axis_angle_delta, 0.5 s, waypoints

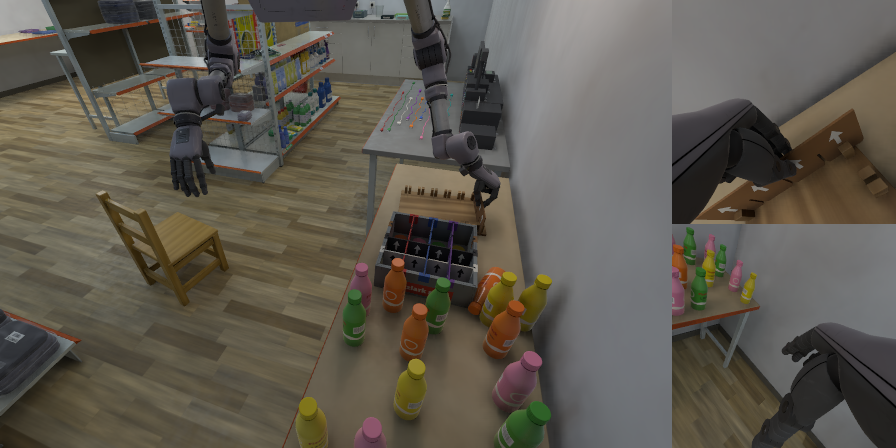R 266 -275 1066, 4 11 -99, 100 4 5, 96, tips 15 -12 123, 26 105 124, 5 106 125, -16 106 122, -40 102 103. L 105 564 856, 0 0 -100, -25 -97 0, 1, tips 15 -39 125, 21 -55 125, 5 -55 126, -11 -40 66, -27 -38 59. Base. Camera 1009 70 1496, -78 -1 -62, 1 100 -2

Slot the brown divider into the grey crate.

right position: 0.0 0.0 0.0
left position: 1.1 -1.5 7.3; rotation: 0.09 -0.02 -1.00 6.8; gripper: 0.0; thumb: 0.5 -3.4 -1.7; index: -0.1 1.6 -0.7; middle: 0.0 1.7 -0.9; ring: 0.0 0.0 -0.3; little: 0.0 0.0 -0.3
base: 0.0 0.0 0.0
